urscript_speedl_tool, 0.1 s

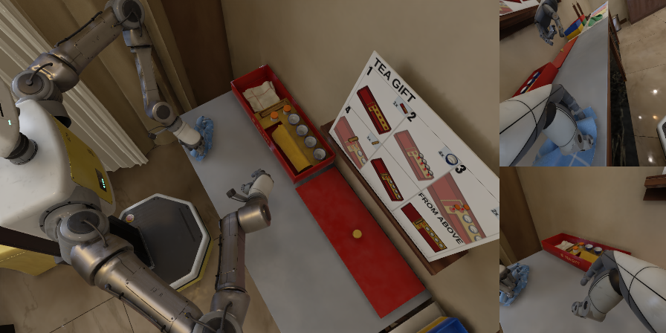R -65 1016 382, -43 82 37, 65 0 76, 21, tips 14 24 134, 16 77 135, 7 47 80, -11 44 72. L -296 1146 566, 0 100 0, -88 0 47, 20, tips 14 -25 134, 16 -76 136, 7 -47 80, -11 -43 71. Base. Camera 1169, -6 92 39, 100 6 0

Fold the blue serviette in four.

speedl(in_tool([0.000, 0.000, 0.000, 0.00, 0.00, 0.00]), a=5) # right
rq_move(203) # right
set_thumb([0.000, 0.000, 0.000]) # right
set_index([0.000, 0.000, 0.000]) # right
set_middle([0.000, 0.000, 0.000]) # right
set_ring([0.000, 0.000, 0.000]) # right
speedl(in_tool([0.000, 0.000, 0.000, 0.00, 0.00, 0.00]), a=5) # left
rq_move(219) # left
set_thumb([0.000, 0.000, 0.000]) # left
set_index([0.000, 0.018, 0.000]) # left
set_middle([0.000, 0.000, 0.000]) # left
set_ring([0.000, 0.000, 0.000]) # left
set_base([0.000, 0.000, 0.00])
